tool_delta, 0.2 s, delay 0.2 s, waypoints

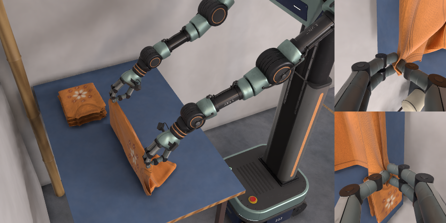R -223 1029 1183, -67 68 -31, -62 -73 -28, 0, tips 0 -9 144, 12 3 146, -12 3 146. L -70 1024 833, -67 68 -30, 63 73 28, 0, tips 0 18 143, 12 4 144, -12 3 145. Base. Camera 1201, 0 68 73, 100 0 0

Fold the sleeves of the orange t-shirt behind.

R502482495498499500500t500526483i500478487m500477487 L498518495502499500500t500476489i500518489m500518488 B500500500
